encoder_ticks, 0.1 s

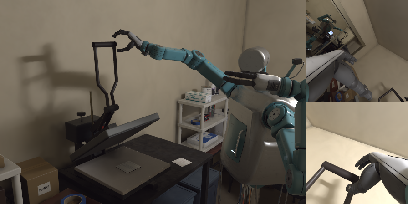R joints 132 28 -118 70 18 -56 103, 682 -283 817, 92 -25 -30, 25 -24 94, 63, tips 15 8 124, 22 87 126, 4 86 125. L joints 32 60 56 143 84 -87 121, 270 334 745, 64 -76 12, -76 -65 -3, 96, tips 15 12 123, 21 -106 124, 4 -106 125. Torso joints 676. Camera 641 1216 880, -10 -96 -25, -99 10 1
3551,2369,701,2848,2255,1411,3224,63,15,8,124,22,87,126,4,86,125,2409,2735,2682,3678,3006,1057,3424,96,15,12,123,21,-106,124,4,-106,125,676

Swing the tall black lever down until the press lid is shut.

3513,2346,708,2772,2238,1453,3230,53,15,14,124,21,83,126,4,82,125,2409,2735,2682,3678,3006,1057,3425,96,15,12,123,21,-106,124,4,-106,125,676
